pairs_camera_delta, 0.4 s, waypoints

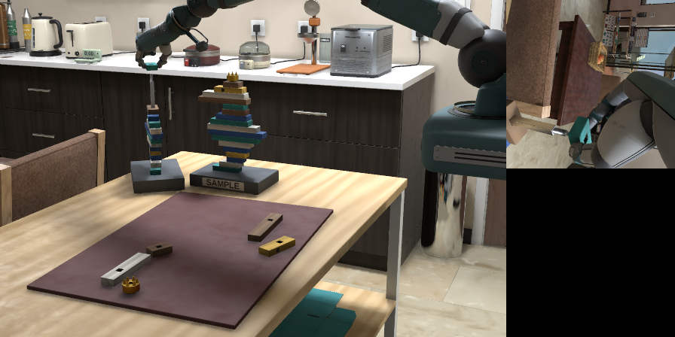R -259 -266 1712, -17 50 85, -97 7 -24, 12, tips 15 28 124, 15 65 125, 7 44 63. Base. Camera 526, -1 -96 -27

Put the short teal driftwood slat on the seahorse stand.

position x=-3 y=+40 z=+12 rotation rx=+0.0 ry=-0.1 rz=+0.5 grip=-12 thumb thumb_x=+2 thumb_y=+20 thumb_z=-6 index index_x=+3 index_y=-18 index_z=-6 middle middle_x=+0 middle_y=+0 middle_z=+0 | base forward=+0 left=+0 turn_left=+0.0
